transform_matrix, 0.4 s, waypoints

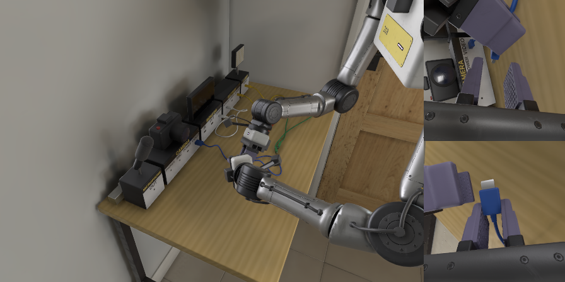R 443 128 858, 30 57 -77, 33 -82 -47, 19. L 471 174 876, 35 -80 -49, -22 44 -87, 30. Base. Camera 413 824 1493, 15 -77 -62, -98 -17 -2
right matrix: 0.893 0.331 0.305 0.443 0.109 -0.816 0.567 0.128 0.436 -0.474 -0.765 0.858; gripper: 0.019
left matrix: -0.912 -0.219 0.347 0.471 -0.410 0.437 -0.801 0.174 0.024 -0.873 -0.488 0.876; gripper: 0.030
base: 0.000 0.000 0.000

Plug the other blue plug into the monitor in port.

right matrix: 0.916 0.046 0.399 0.491 -0.058 -0.968 0.244 0.059 0.397 -0.247 -0.884 0.852; gripper: 0.000
left matrix: -0.697 -0.611 0.374 0.480 -0.641 0.300 -0.707 0.166 0.320 -0.732 -0.601 0.879
